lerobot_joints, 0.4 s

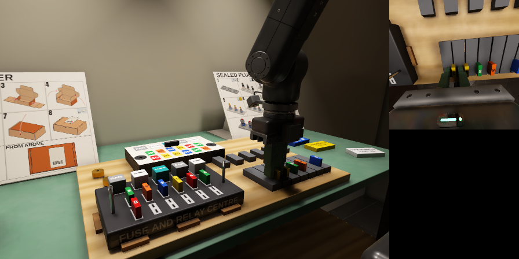R joints -15 36 118 0 26 16, 390 20 55, 0 0 -100, -3 -100 0, 20. Torso joints 466. Camera 71 415 270, 83 -50 -25, -51 -86 0
{"j1.pos": -14.8, "j2.pos": 35.7, "j3.pos": 118.3, "j4.pos": 0.0, "j5.pos": 26.1, "j6.pos": 16.3, "grip.pos": 18, "t1.pos": 465.8}

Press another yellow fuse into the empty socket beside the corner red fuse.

{"j1.pos": -14.8, "j2.pos": 35.7, "j3.pos": 118.2, "j4.pos": 0.0, "j5.pos": 26.2, "j6.pos": 16.3, "grip.pos": 0, "t1.pos": 465.8}
